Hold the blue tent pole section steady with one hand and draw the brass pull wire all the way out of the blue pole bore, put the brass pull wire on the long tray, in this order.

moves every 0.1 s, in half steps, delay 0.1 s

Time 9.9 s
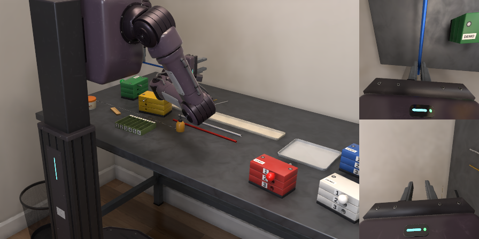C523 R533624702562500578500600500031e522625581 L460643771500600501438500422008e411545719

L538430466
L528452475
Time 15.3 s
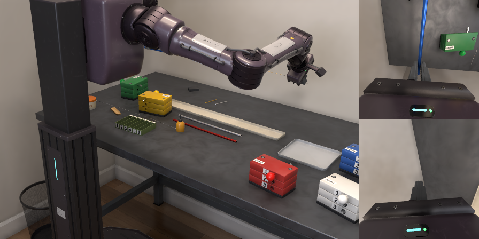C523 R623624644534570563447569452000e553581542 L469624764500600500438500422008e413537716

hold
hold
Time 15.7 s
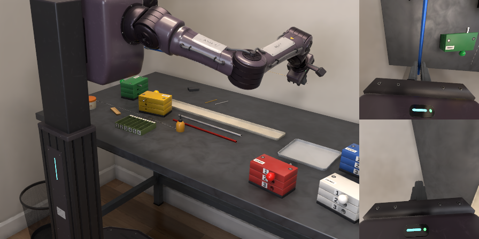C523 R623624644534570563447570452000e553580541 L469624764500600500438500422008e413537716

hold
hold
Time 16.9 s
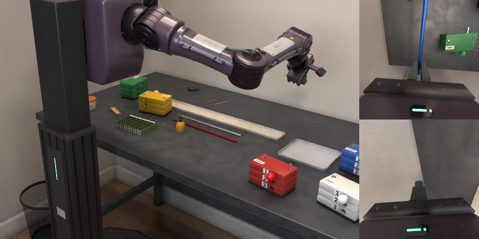C523 R623624644534570563447570452000e553580541 L469624764500600500438500422008e413537716

hold
R486502492494500503500 L487512506
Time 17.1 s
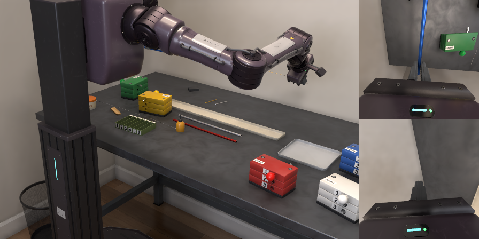C523 R623624644534570563447570452000e553580541 L469624764500600500438500422008e413537716

R477508484489498507500 L478528515
R464514478483496513500 L466548524499500497500
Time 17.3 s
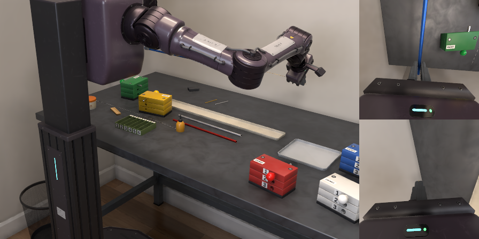C523 R622625643533571562446568450000e553580542 L468625764499600500438500422008e413537716

R453520469476496518500 L458564529
R449520464475494520500 L462576527
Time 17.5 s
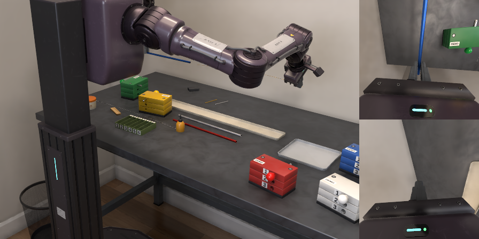C523 R617627640527578556443560444000e553580542 L464632768500600500438500422008e411540717

R449520464474494522500 L473582519
R449520464472494521500e514492531 L482588511
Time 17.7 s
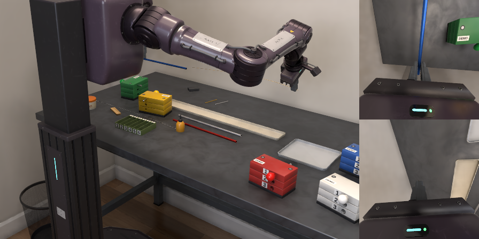C523 R612630636519585548440549437000e554579543 L460641771500600499438500422008e411545718

R449520464472494521500e514486528 L488588505
R453518464476496518500e514480524 L492578502
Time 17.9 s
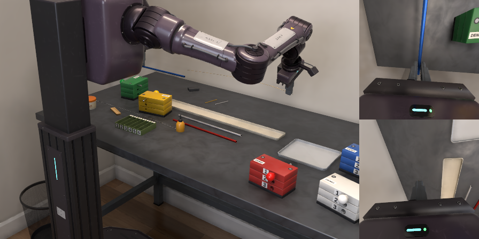C523 R607632633511591539438537431000e555578546 L459651772500600499438500422008e412550719

R457516471478496518500e517466523 L495566502
R458516469478496518500e518452522 L496554500
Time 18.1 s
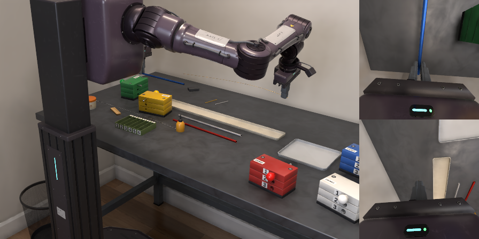C523 R602634629504595531436527428000e556576547 L458660772500600500438500422008e414555719

R459524467477496517500e513456521 L497540498
R459538467477496517500e514464528 L498526499
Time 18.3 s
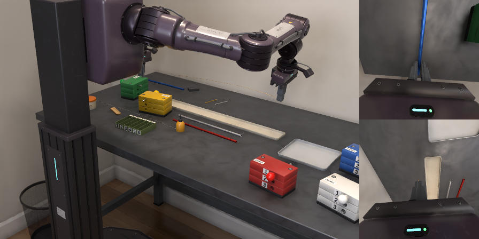C523 R597637626497597523436516425000e558570549 L458665773500600500438500422008e415560719

R465562473480496511500e511480529 L498512499
R475578479484498507500e508496530
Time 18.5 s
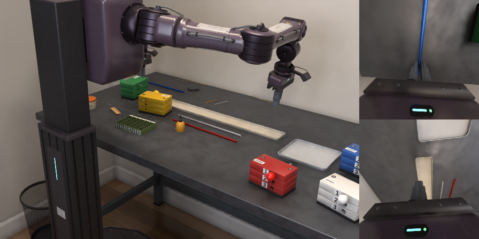C523 R593642623491599515437506423000e559566551 L458668773501600500438500422008e416562719

R485570487491498504500e506510526
R495550493496498500500e502514517 L497500498
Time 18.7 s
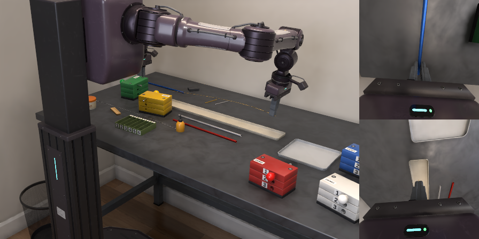C523 R591651621489599510437500422000e560565553 L458668773501600500438500422008e417562719

R498524496e502508513
R498504499
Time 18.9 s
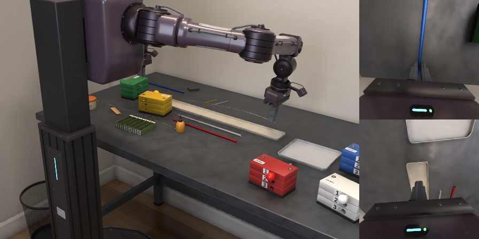C523 R591656620489599508438500422000e560567554 L458668773501600500438500422008e416562719

hold
hold
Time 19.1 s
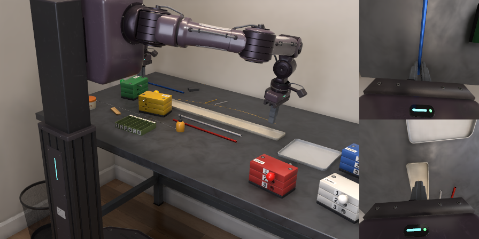C523 R591656620489599508438500422000e560567555 L458668773501600500438500422008e416562719

hold
hold
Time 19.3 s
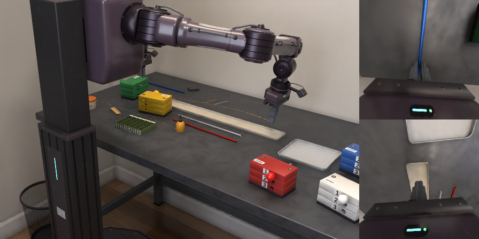C523 R591656620489599508438500422000e560567555 L458668773501600500438500422008e417562719

R495498502
hold
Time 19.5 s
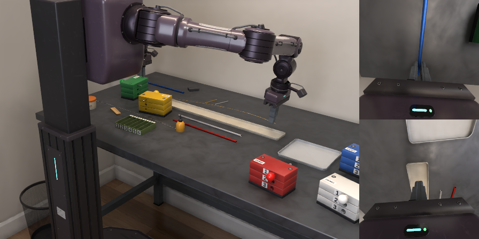C523 R591656620489599508438500422000e560567555 L458668773501600500438500422008e417562719

hold
R497498501
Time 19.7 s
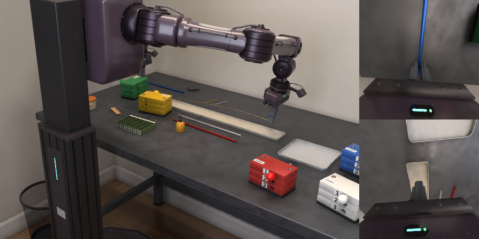C523 R591656621489599508438500422000e560567555 L458668773501600500438500422008e417562719

hold
hold
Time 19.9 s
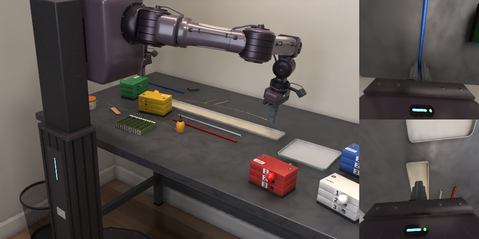C523 R591656621489599508438500422000e560567555 L458668773501600500438500422008e416562719

hold
hold
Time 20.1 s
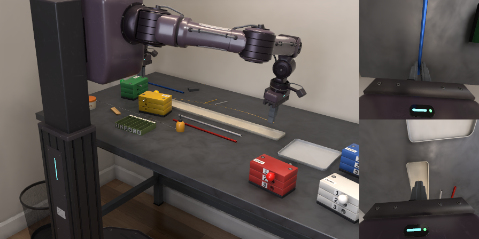C523 R591656621489599508438500422000e560567555 L458668773501600500438500422008e416562719

hold
hold
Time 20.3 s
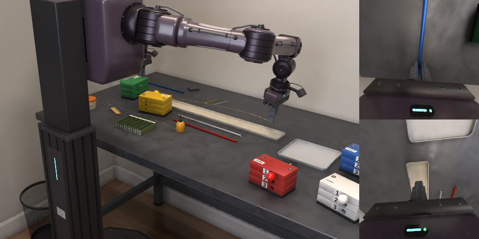C523 R591656621489599508438500422000e560567555 L458668773501600500438500422008e416562719

hold
hold
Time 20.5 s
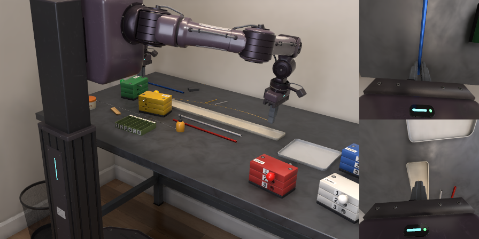C523 R591656621489599508438500422000e560567555 L458668773501600500438500422008e416562719

hold
hold
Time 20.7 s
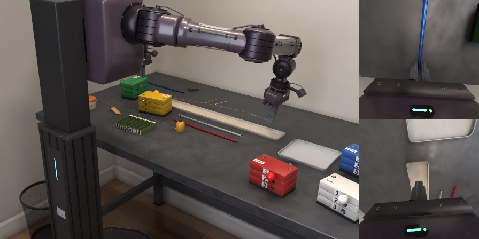C523 R591656621489599508438500422000e560567555 L458668773501600500438500422008e416562719

hold
R498510499498500496500
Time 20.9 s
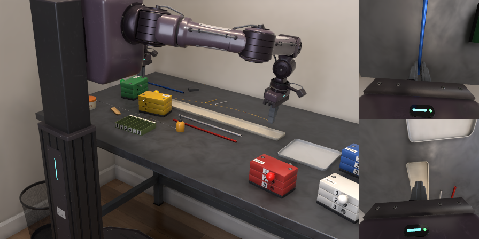C523 R591656621489599508438500422000e560567555 L458668773501600500438500422008e416562719

R498524499495500493500
R498536499493500489500
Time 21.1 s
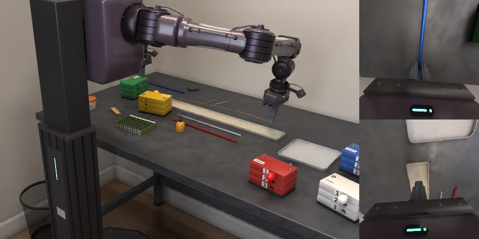C523 R591658621491599507438500422000e560567555 L458668773501600500438500422008e416562719

R501542498491502488500
R501536498493502489500
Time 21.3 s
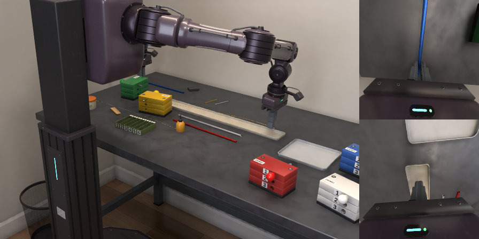C523 R591662621495600504438500422000e560568556 L458668773501600500438500422008e416562719

R499524497493500492500
hold
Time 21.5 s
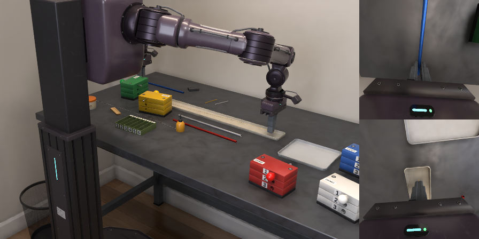C523 R591666620499600501437500422000e561570558 L458668773500600500438500422008e416562719

R498500499
R498498499
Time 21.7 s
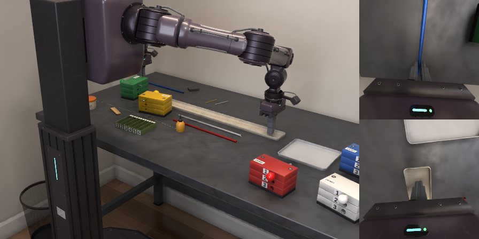C523 R591667620500600500437500422000e561570559 L458668773500600500438500422008e416562719

hold
R498498499500500500522 L498500496500500500518
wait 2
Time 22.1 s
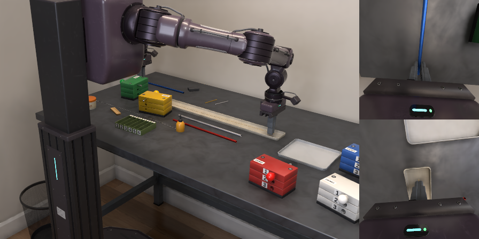C523 R592667620500600500437500422000e561570559 L458668773500600500438500422008e416562719

hold
hold
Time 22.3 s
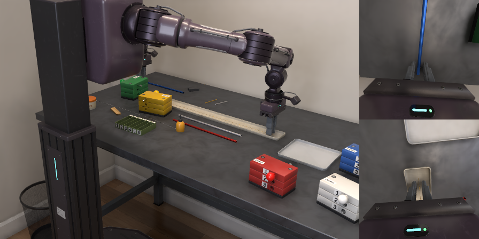C523 R592667620500600500437500422021e561570559 L458668773500600500438500422025e416562719

hold
R498496499 L498494499
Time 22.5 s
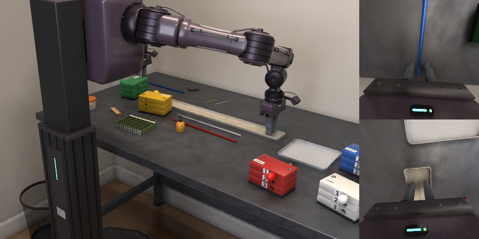C523 R592667620500600500437500422022e561570559 L458668773500600500438500422026e416562719

R498482499 L498476499
R497462498501500498504 L497456498
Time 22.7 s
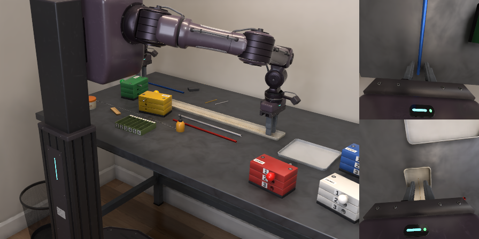C523 R592666620500600500437500422022e561570559 L458667773500600500438500422026e416562719

R497440498 L497430498
R497422498500500500511 L497408498500500500503
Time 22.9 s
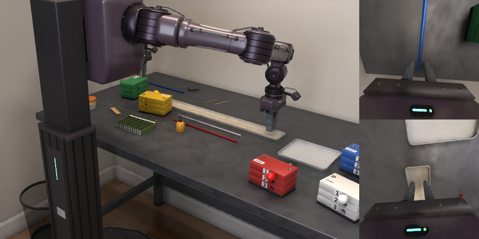C523 R591661620500600500437500422022e561569557 L458662773500600500438500422026e415559719

R498414499e505464503 L497400498
R498418499499500502512e506450506 L498406496500500500510
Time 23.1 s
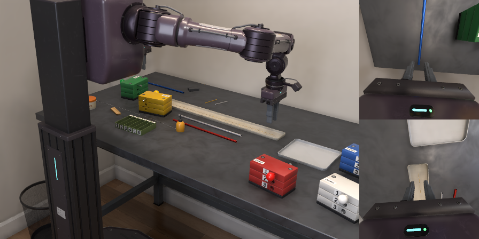C523 R591654620501600500437501422024e560566556 L458653773501600500438501422026e412553719

R498432499e504456505 L497424498
R497454498498500499500e502474505 L497446498
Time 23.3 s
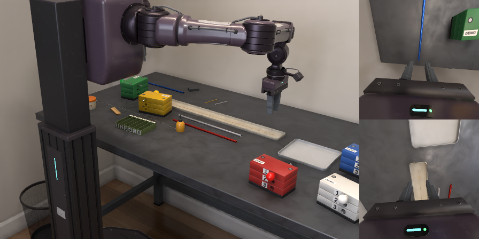C523 R592643620500600500437500422036e561561555 L458641773501600501438501422036e410547719

R497478498 L498472499
hold
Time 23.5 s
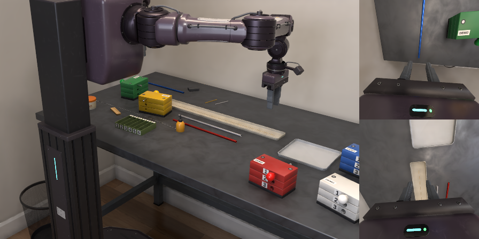C523 R591639620501600500437500422036e561558555 L458636773501600501438501422036e409544718

hold
hold
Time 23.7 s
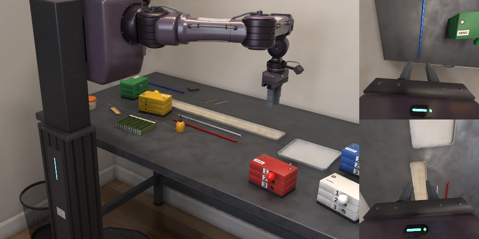C523 R591639620500600500437500422036e561557555 L458636773501600500438501422036e409543718

L498498496
hold
